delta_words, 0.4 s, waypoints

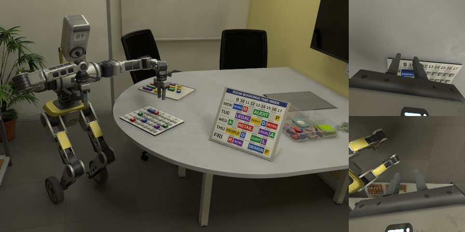R -464 723 1621, 0 100 0, 48 0 -88, 35. L -54 814 1945, 0 100 -1, 65 -1 -76, 33. Base. Camera 896, 2 44 90, 100 -4 0

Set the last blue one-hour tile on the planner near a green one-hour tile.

R right 0 L right 49 away 116 ccw 44 B500500500
